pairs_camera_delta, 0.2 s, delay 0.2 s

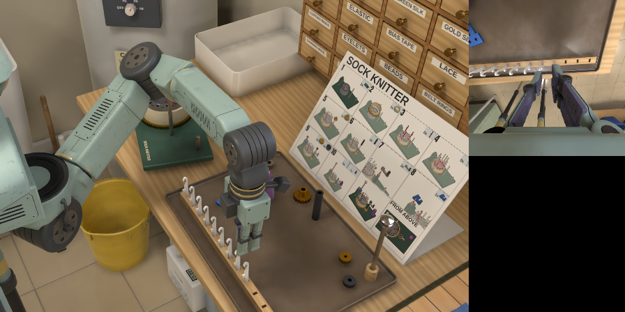R 20 163 1120, -2 73 68, 44 62 -65, 17. Base. Camera 1016, 2 -73 -68

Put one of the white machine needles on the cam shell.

position x=+2 y=+25 z=+0 rotation rx=-0.3 ry=-2.8 rz=-2.8 | base forward=+0 left=+0 turn_left=+0.0
